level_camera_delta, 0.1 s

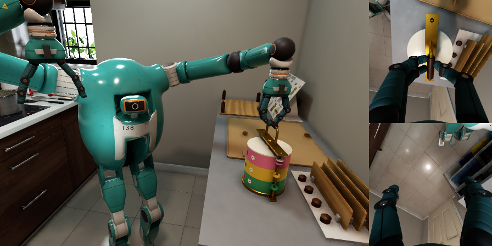R -356 162 609, 0 100 0, 82 0 57, 126, tips 0 -75 146, 12 74 147, -12 74 147. L 311 267 733, 2 100 -2, 100 -2 2, 10, tips 0 14 145, 12 -13 146, -12 -12 147. Base. Camera 519, 1 36 93, 100 -3 0

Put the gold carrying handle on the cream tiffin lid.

R500500500 L500502500500500500490t500479490i500515493m500516493
